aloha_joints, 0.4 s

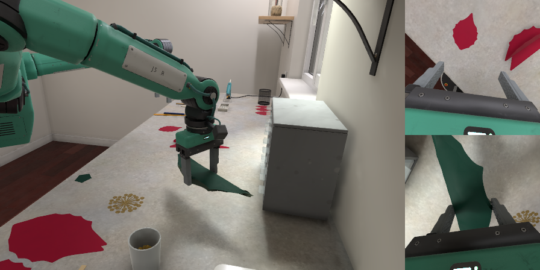R joints -9 118 -13 101 114 -62 90, 472 -605 97, 5 -1 -100, -99 -9 -5, 73. L joints 96 8 -84 73 94 -98 66, 640 -40 167, 0 0 -100, 0 -100 0, 110. Torso joints 619. Camera 141 -1092 422, 53 77 -35, 83 -56 3
[1.675, 0.143, -1.464, 1.279, 1.634, -1.716, 1.147, 1.00, -0.155, 2.056, -0.220, 1.758, 1.993, -1.084, 1.563, 0.66, 0.619]

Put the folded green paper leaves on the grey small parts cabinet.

[1.675, 0.142, -1.464, 1.276, 1.634, -1.717, 1.146, 1.00, -0.086, 2.152, -0.188, 1.743, 2.017, -1.070, 1.791, 0.66, 0.619]
